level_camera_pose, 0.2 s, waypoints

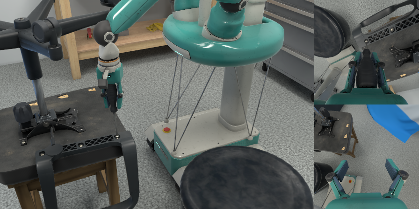R -280 377 1518, -55 75 -36, -56 -1 83, 96. L -149 547 880, 0 100 0, -99 0 12, 29. Camera 1284, -1 53 85, 100 1 0
R430594629445575464444499583096 L463637470500600500401500512029

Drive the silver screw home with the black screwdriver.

L463637470500600499418500557000
